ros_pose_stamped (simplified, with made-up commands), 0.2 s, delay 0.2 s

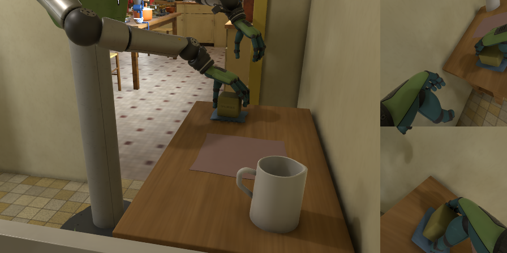R 577 128 824, 16 7 -98, 88 44 18, 88, tips 14 -5 125, 22 101 126, 4 95 126, -13 97 122, -29 103 103. L 498 346 933, -1 0 -100, -100 4 1, 63, tips 15 -8 124, 21 -85 125, 4 -85 125, -13 -86 122, -28 -88 109. Camera 1149 -761 1183, -59 71 -39, 77 64 0
right_pose: {position: {x: 0.5769, y: 0.1285, z: 0.8237}, orientation: {x: 0.525, y: 0.847, z: 0.074, w: 0.051}}
right_gripper: {position: 0.0881}
right_thumb: {thumb_x: 0.0142, thumb_y: -0.0050, thumb_z: 0.1249}
right_index: {index_x: 0.0220, index_y: 0.1014, index_z: 0.1256}
right_middle: {middle_x: 0.0041, middle_y: 0.0949, middle_z: 0.1256}
right_ring: {ring_x: -0.0128, ring_y: 0.0967, ring_z: 0.1222}
right_little: {little_x: -0.0286, little_y: 0.1033, little_z: 0.1029}
left_pose: {position: {x: 0.4975, y: 0.3460, z: 0.9331}, orientation: {x: 0.692, y: -0.722, z: -0.002, w: 0.002}}
left_gripper: {position: 0.0625}
left_thumb: {thumb_x: 0.0148, thumb_y: -0.0079, thumb_z: 0.1245}
left_index: {index_x: 0.0212, index_y: -0.0854, index_z: 0.1251}
left_middle: {middle_x: 0.0040, middle_y: -0.0855, middle_z: 0.1251}
left_ring: {ring_x: -0.0129, ring_y: -0.0863, ring_z: 0.1219}
left_little: {little_x: -0.0276, little_y: -0.0883, little_z: 0.1093}

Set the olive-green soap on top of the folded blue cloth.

right_pose: {position: {x: 0.5763, y: 0.1279, z: 0.8340}, orientation: {x: 0.526, y: 0.846, z: 0.073, w: 0.051}}
right_gripper: {position: 0.0960}
right_thumb: {thumb_x: 0.0146, thumb_y: -0.0088, thumb_z: 0.1241}
right_index: {index_x: 0.0207, index_y: 0.1084, index_z: 0.1232}
right_middle: {middle_x: 0.0041, middle_y: 0.1022, middle_z: 0.1253}
right_ring: {ring_x: -0.0128, ring_y: 0.1017, ring_z: 0.1219}
right_little: {little_x: -0.0285, little_y: 0.1040, little_z: 0.1030}
left_gripper: {position: 0.0628}
left_thumb: {thumb_x: 0.0148, thumb_y: -0.0078, thumb_z: 0.1245}
left_index: {index_x: 0.0211, index_y: -0.0856, index_z: 0.1251}
left_middle: {middle_x: 0.0040, middle_y: -0.0856, middle_z: 0.1251}
left_ring: {ring_x: -0.0129, ring_y: -0.0865, ring_z: 0.1219}
left_little: {little_x: -0.0277, little_y: -0.0882, little_z: 0.1094}
